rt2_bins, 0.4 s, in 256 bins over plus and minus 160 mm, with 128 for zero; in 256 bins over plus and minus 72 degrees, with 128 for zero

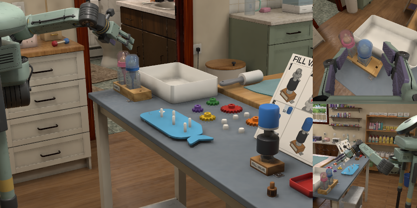R 752 68 240, 78 26 -56, 32 -95 0, 72. Base. Camera -526 -1540 642, 64 71 -31, 73 -68 -3

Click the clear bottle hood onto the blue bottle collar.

1 128 128 128 128 128 128 102 128 128 128
